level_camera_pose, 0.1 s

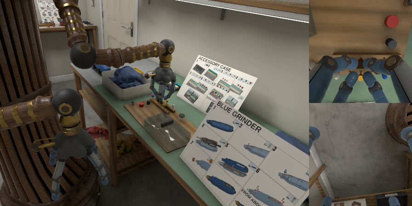R -232 607 540, 0 100 0, 34 0 94, 195, tips 0 -110 179, 109 0 179, 0 109 179, -109 0 179. L 82 572 1079, 0 100 0, -98 0 22, 21, tips 0 20 179, 20 0 179, 0 -20 179, -20 0 179. Base. Camera 663, 4 50 87, 100 -7 0
R442652385500600500534500594195t500500500i500500500m500500500r500500500 L521643520500600500402500522021t500500500i500500500m500500500r500500500 B500500500

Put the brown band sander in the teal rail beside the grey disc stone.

Lt500501500r499500501
